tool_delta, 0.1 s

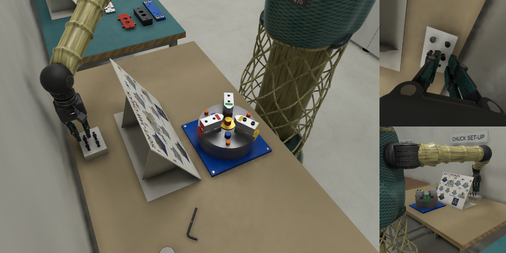R -369 741 606, 1 100 -1, -88 0 -48, 21. Base. Camera 832, 1 76 65, 100 -1 0

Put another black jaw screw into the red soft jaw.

R503499516500500500500 B500500500
